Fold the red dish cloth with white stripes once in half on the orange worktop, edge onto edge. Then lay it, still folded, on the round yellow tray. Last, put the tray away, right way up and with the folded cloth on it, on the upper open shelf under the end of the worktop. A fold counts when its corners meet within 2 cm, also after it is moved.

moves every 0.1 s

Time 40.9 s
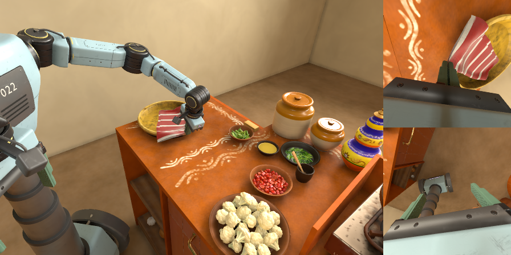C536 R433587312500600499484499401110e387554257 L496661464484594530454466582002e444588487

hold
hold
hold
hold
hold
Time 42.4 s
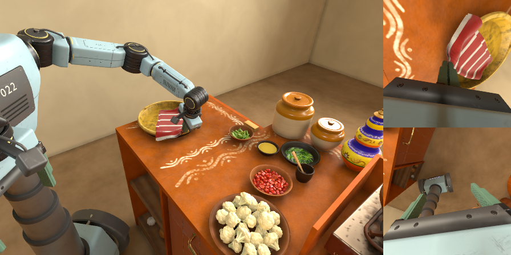C536 R433587312500600499484499401110e387554257 L492662469480592535454460579002e443589489

hold
hold
hold
L500500500500500500518
hold
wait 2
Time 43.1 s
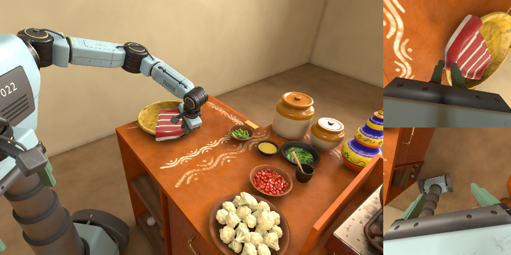C536 R433587312500600499484499401110e387554257 L492662469480592535454460579020e443589489

hold
L500499500
L501497499
L502489496
L502481494500499499505e503489501
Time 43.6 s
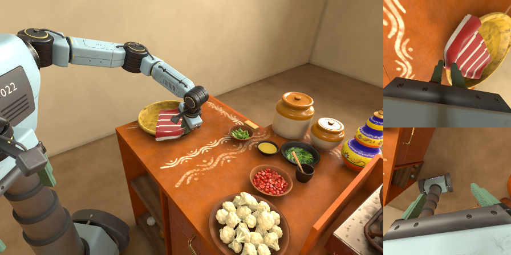C536 R433587312500600499484499401110e387554257 L493660468480592535454460579020e443588488

L489478504498494495500
L471481517495487490505
L460486528494483486500
L456490532493482485503
L456493532492482485500
